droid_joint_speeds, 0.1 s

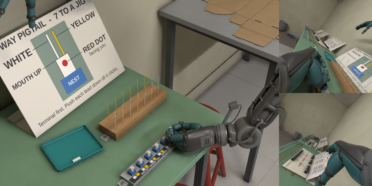R joints 8 7 -26 129 -8 -75 19, 517 -79 405, 40 7 -91, 90 16 41, 96, tips 15 -12 123, 21 106 124, 4 106 125, -13 107 122. L joints -35 19 -14 72 -21 52 96, 206 154 38, 23 -94 -24, -97 -21 -10, 0, tips 18 -35 106, 19 -55 108, 6 -45 63, -10 -42 56. Torso joints 545. Base. Camera 830 818 941, -47 -61 -64, -79 62 -1

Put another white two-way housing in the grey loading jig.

[0.00, 0.00, 0.00, 0.00, 0.00, 0.00, 0.00, 0.00, 0.000, 0.000, 0.000, 0.000, 0.000, 0.000, 0.000, 0.000, 0.000, 0.000, 0.000, 0.000, 0.01, 0.00, 0.00, -0.01, 0.00, 0.00, 0.00, 1.00, 0.000, 0.000, 0.000, 0.000, 0.000, 0.000, 0.000, 0.000, 0.000, 0.000, 0.000, 0.000, 0.000, 0.000, 0.000, 0.00]
